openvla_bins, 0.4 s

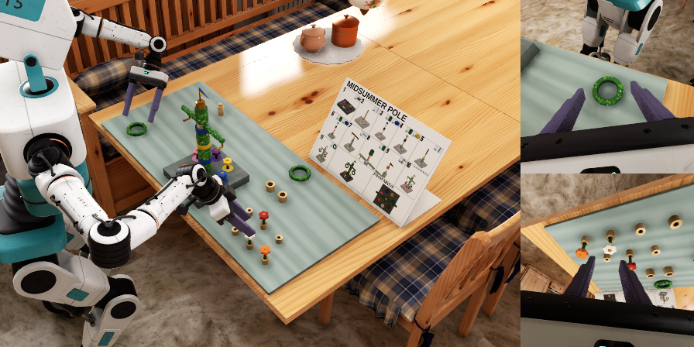R -36 141 1671, 53 52 68, -24 -67 70, 48. L -432 -205 2128, -26 97 -2, -93 -25 26, 91. Base. Camera 1351, 0 -74 -68

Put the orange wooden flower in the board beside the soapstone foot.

149 160 107 124 133 146 95 128 128 128 128 128 128 181 128 128 128
